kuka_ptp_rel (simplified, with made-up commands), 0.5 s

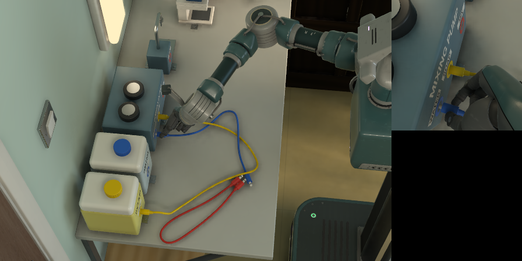R joints 80 27 -91 91 -128 85 -3, 642 -44 57, 56 40 -73, -2 -87 -49, 2, tips 17 36 123, 15 61 125, 7 45 63, -10 43 56, -22 42 51. Torso joints 631. Base. Camera 332 972 1736, 11 -52 -85, -99 -13 -4

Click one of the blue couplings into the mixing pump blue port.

PTP_REL {A1 -3.32, A2 0.61, A3 -3.95, A4 8.79, A5 -17.16, A6 3.20, A7 19.47}
GRIP(5.8)
SET_thumb({thumb_x 0.1, thumb_y -2.3, thumb_z 0.5})
SET_index({index_x -0.2, index_y 4.6, index_z 0.4})
SET_base({forward 0.3, left 0.1, turn_left 0.03})
